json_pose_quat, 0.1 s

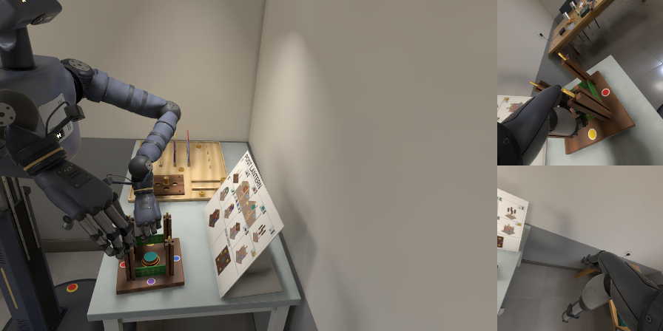R 400 -420 417, 0 0 -100, 97 -26 0, 96, tips 15 -12 123, 21 106 124, 4 106 125, -13 107 122, -28 104 102. L 360 -64 74, 6 -1 -100, -34 94 -3, 0, tips 16 -38 125, 17 -54 126, 6 -44 68, -10 -41 61, -22 -40 55. Base. Camera 614 -836 817, 5 87 -50, 99 1 11
{"right": {"position": [0.400, -0.420, 0.417], "rotation": [0.000, -0.793, -0.609, -0.001], "gripper": 0.096, "thumb": [0.015, -0.012, 0.123], "index": [0.021, 0.106, 0.124], "middle": [0.004, 0.106, 0.125], "ring": [-0.013, 0.107, 0.122], "little": [-0.028, 0.104, 0.102]}, "left": {"position": [0.360, -0.064, 0.074], "rotation": [0.030, -0.171, 0.985, -0.011], "gripper": 0.000, "thumb": [0.016, -0.038, 0.125], "index": [0.017, -0.054, 0.126], "middle": [0.006, -0.044, 0.068], "ring": [-0.010, -0.041, 0.061], "little": [-0.022, -0.040, 0.055]}, "base": [0.000, 0.000, 0.000]}

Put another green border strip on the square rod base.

{"left": {"position": [0.360, -0.064, 0.057], "rotation": [0.031, -0.172, 0.985, -0.012], "thumb": [0.016, -0.043, 0.123], "index": [0.017, -0.048, 0.124]}}
